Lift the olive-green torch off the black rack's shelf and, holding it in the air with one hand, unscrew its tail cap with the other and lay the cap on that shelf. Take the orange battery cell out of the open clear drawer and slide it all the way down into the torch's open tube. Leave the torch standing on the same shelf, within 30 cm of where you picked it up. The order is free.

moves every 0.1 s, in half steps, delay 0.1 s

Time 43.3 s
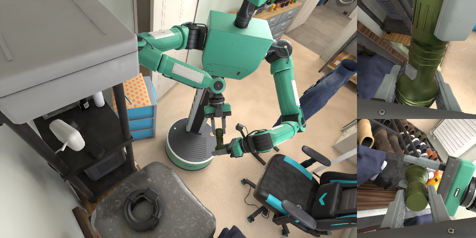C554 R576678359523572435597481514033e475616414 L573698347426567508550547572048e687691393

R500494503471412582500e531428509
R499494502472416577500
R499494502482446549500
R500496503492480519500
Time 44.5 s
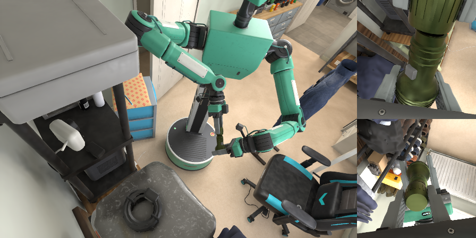C554 R575677360523572435555546570033e481598418 L573698347426567508551548571048e687691393

R500498503
R499496504501502498500
R496486512504516485500
R491476521509532469500
R482472524513548451500
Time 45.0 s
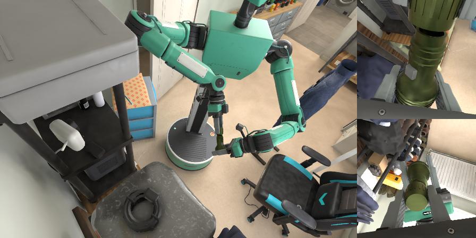C554 R575675361523572434563541566032e478600419 L573698347426567508551548571048e687691393

R470472522516556441500e444538530
R459478511513560434500
R449484501512558433500
R439494490512556433500 L500498503
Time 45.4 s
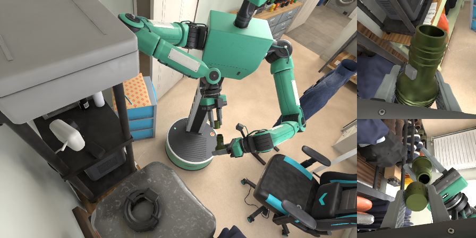C554 R568670364526569432593501536032e465610427 L573698347426567508551548571048e687691393

R433498485511556435500 L499500504504498501500
R427500486509558433500e443568557 L497500510508498503500
R425496489510562432500 L493498515511498506500
R420494496510566432500 L486496522513496505500
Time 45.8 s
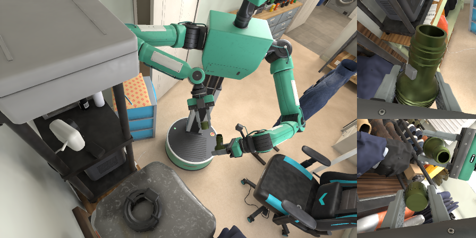C554 R553670361528561426589454495032e452624439 L572699348425565510550546574048e687692394

R414494499513570431500 L477494526517496508500
R412496502513572431500 L470492532518496509500
R409496505513574431500e473530557 L464490536521494512500
R407498511515572433500e473522563 L458488541524494511500
